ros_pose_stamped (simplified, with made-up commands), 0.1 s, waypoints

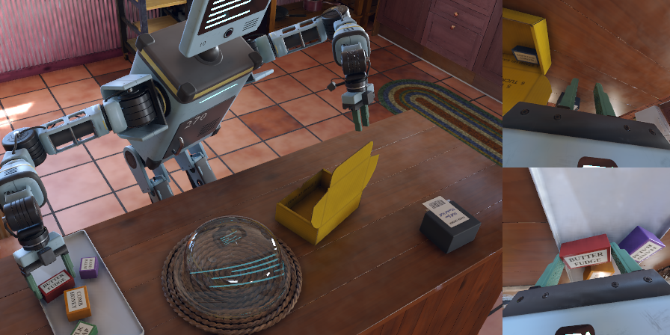R 286 -708 29, 35 -1 -94, 2 100 0, 84. L 558 256 192, 34 0 -94, 2 100 1, 30. Base. Camera 1181 -1027 1104, -50 60 -63, 74 67 5
right_pose: {position: {x: 0.2859, y: -0.7077, z: 0.0290}, orientation: {x: 0.009, y: 0.984, z: -0.004, w: 0.179}}
right_gripper: {position: 0.0835}
left_pose: {position: {x: 0.5583, y: 0.2557, z: 0.1924}, orientation: {x: 0.010, y: 0.985, z: 0.002, w: 0.175}}
left_gripper: {position: 0.0300}
base: {forward: 0.0000, left: 0.0000, turn_left: 0.000}

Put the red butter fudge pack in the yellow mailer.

right_pose: {position: {x: 0.2858, y: -0.7080, z: 0.0298}, orientation: {x: 0.006, y: 0.984, z: -0.002, w: 0.176}}
right_gripper: {position: 0.0795}
left_pose: {position: {x: 0.5586, y: 0.2559, z: 0.1917}, orientation: {x: 0.010, y: 0.985, z: 0.002, w: 0.175}}
base: {forward: 0.0002, left: -0.0003, turn_left: 0.000}
